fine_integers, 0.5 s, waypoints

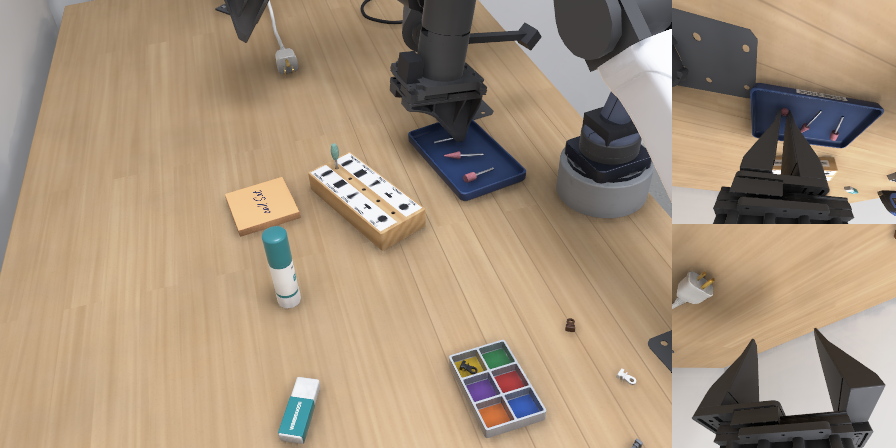R 303 -386 129, 57 -13 -81, 40 91 14, 75. L 101 -163 19, 18 0 -98, -1 100 0, 8. Camera 445 510 540, -18 -73 -66, -94 33 -11
30293,-38567,12902,5690,24497,72,7500,10050,-16256,1878,-117,29615,28,841

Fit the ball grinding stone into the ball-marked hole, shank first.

30300,-38563,12902,5687,24498,73,7500,10116,-16575,2813,738,29580,-209,0
